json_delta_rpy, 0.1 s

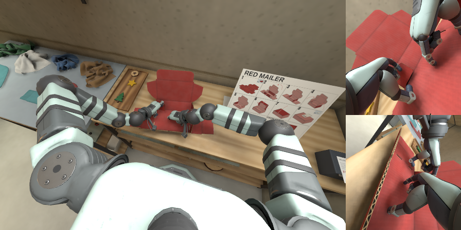R 415 99 793, 12 -3 -99, 23 97 0, 49, tips 12 -2 104, 12 82 104, 5 37 63, -8 34 55. L 449 207 812, 33 -9 -94, -91 24 -34, 29, tips 13 -11 90, 13 -68 91, 5 -37 63, -8 -34 55. Base. Head 17 62. Camera 113 18 1461, 45 14 -88, 30 -95 0

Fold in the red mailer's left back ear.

{"right": {"grip": 0.42}, "left": {"position": {"x": -7.7, "y": 11.3, "z": 2.5}, "rotation": {"roll": -0.1, "pitch": 0.0, "yaw": -2.5}}}
